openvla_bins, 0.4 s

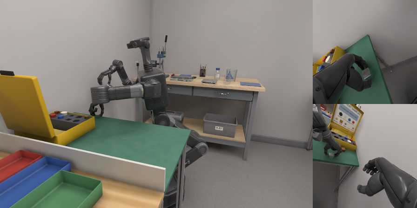R -438 -169 1665, -15 99 5, -72 -8 -69, 48, tips 15 15 124, 21 78 125, 4 79 125, -13 79 121, -27 81 109. L -434 78 1448, -2 96 28, 99 6 -12, 41, tips 15 -19 124, 24 -75 126, 6 -75 125, -10 -40 66, -21 -39 59. Base. Camera 1307, 2 -96 -29

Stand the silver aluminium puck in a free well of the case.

128 128 128 128 128 128 129 128 128 128 128 128 128 128 128 128 128 128 128 128 128 128 128 128 128 128 128 128 77 128 123 128 128 135 128 128 133 128 128 128 128 128 128 128 128 128 128
